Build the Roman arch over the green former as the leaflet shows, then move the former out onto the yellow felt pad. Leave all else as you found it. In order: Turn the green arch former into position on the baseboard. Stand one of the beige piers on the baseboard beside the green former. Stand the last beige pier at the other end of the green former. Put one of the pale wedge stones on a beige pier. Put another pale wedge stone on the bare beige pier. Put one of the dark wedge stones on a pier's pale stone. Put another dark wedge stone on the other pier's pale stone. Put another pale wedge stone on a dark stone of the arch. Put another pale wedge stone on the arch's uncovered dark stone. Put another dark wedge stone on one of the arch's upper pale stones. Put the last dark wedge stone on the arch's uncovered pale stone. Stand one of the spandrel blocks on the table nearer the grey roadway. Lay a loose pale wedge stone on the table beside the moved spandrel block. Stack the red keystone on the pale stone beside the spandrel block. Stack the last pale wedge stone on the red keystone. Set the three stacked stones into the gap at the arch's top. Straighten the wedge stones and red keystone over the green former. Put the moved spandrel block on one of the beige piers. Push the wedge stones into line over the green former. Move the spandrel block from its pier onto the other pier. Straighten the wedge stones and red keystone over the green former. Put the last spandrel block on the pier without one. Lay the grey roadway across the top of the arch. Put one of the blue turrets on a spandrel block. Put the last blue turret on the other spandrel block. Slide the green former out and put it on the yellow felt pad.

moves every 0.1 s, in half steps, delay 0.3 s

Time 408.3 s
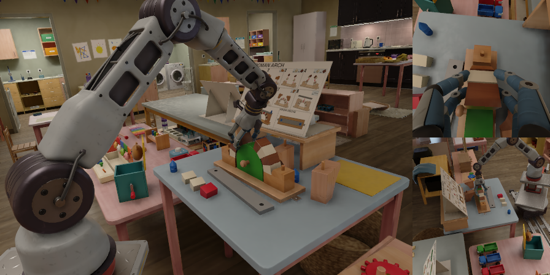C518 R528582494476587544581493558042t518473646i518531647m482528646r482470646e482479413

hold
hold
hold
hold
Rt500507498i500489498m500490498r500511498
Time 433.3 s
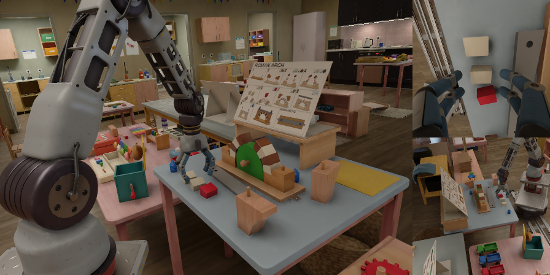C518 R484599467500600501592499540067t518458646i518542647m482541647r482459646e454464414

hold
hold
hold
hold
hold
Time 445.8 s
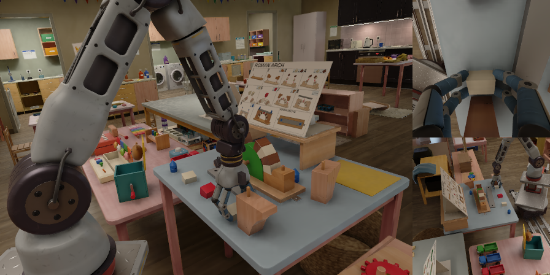C518 R512609420501600500587499549042t518471646i518529647m482529646r482471646e473464395

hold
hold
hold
Rm500481495r500519495
Rt500506499i500491498m500491498r500509498
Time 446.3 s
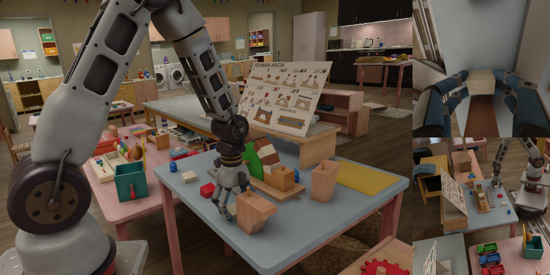C518 R512609420501600500587499549042t518471646i518529647m482529646r482471646e473464395

Rt500499500i500500501m500500501r500500501
Ri500501500m500501500r500499500
hold
R500502500t500499500i500500499m500500499r500500499
Ri500501500m500501500r500499500
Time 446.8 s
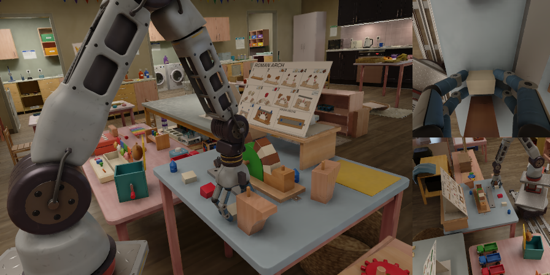C518 R512609420501600500587499549046t518469646i518530647m482531647r482469647e473464395

Rt500495500i500506500m500506500r500494500
Rt500491500i500510500m500509500r500490500
Rt500491500i500510500m500509500r500491500
R500496500t500495500i500506500
R497480503498500499500
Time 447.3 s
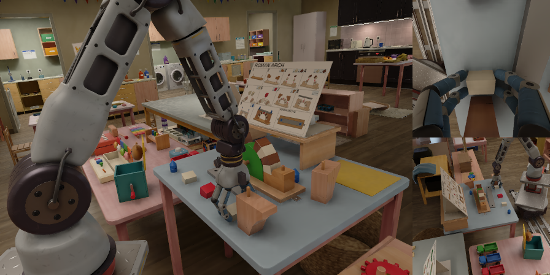C518 R512609420501600500587499549056t518464646i518536647m482536647r482464646e473464395

R492466514496498499500
R479462542493494496500
R464468571488492492500
R452472588486492490500
R451478592486492490500
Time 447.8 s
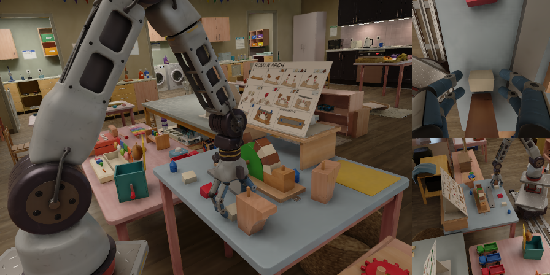C518 R509603426503600497586499551066t518459646i518541647m482541647r482459646e468461395

R452480588486492492500
R456482583486492492500
R461486572489494495500
R468494557491494495500
R481506536
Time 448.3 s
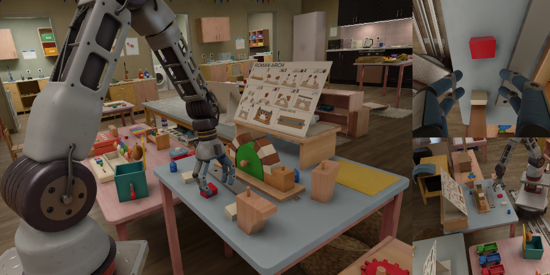C518 R498598446511598486582499557066t518459646i518541647m482541647r482459646e457462408

R490516518496498499500
R498514506
hold
R500502500
hold
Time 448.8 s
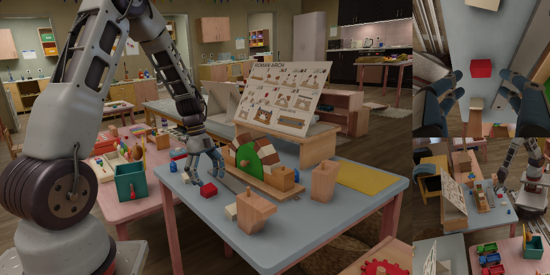C518 R493599454514597481581500559066t518459646i518541647m482541647r482459646e454465415

hold
hold
hold
hold
hold
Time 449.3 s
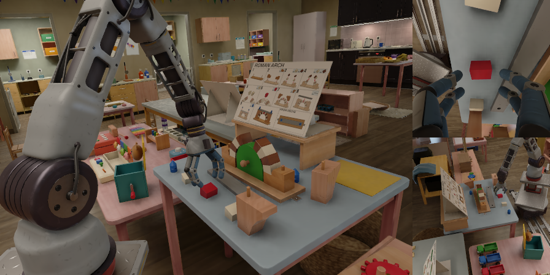C518 R493599454514597481581500559066t518459646i518541647m482541647r482459646e455465415

hold
hold
hold
hold
hold
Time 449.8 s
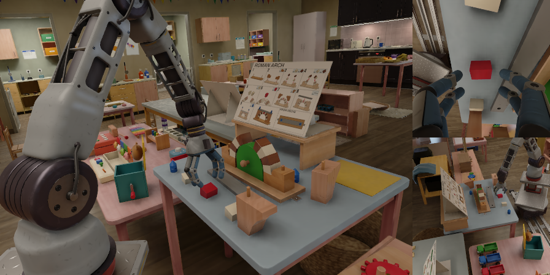C518 R493599454514597481581500559066t518459646i518541647m482541647r482459646e455465415

hold
hold
hold
hold
hold
